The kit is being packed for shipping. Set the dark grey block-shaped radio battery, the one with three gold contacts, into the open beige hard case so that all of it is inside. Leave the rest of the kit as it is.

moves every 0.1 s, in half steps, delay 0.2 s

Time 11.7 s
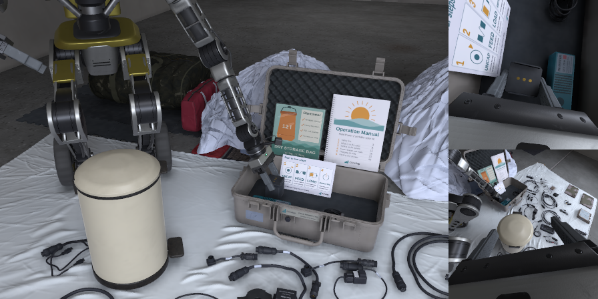C528 R397574486582556508532466411110e310582526 L545709569547585477457500410059e491600605

L504436500500500500535
L510418497
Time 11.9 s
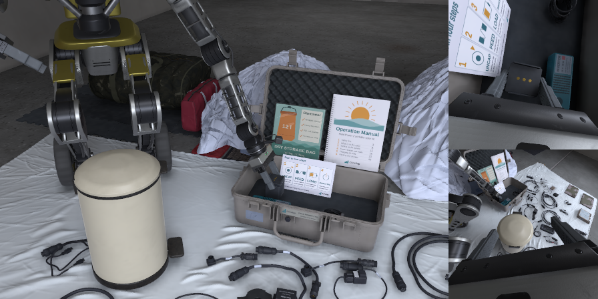C528 R397574486582556508532466411110e310582526 L545706569547586478457500410075e494598609

L517410494
L523412491
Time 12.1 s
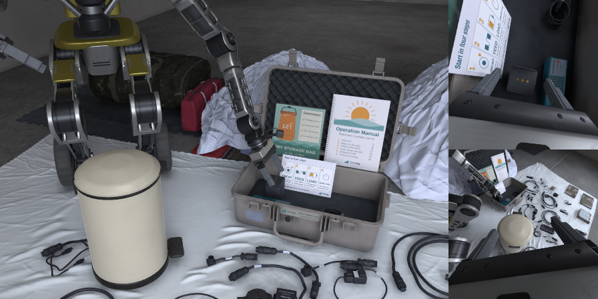C528 R397574486582556508532466411110e310582526 L546700569547585478458500409105e499592615

L523426491
L519448492
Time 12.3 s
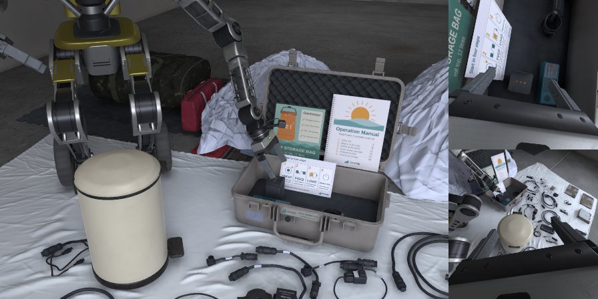C528 R397574486582556508532466411110e310582526 L547690568547585478458500409110e505585620

L515470494
L508486497e516482496
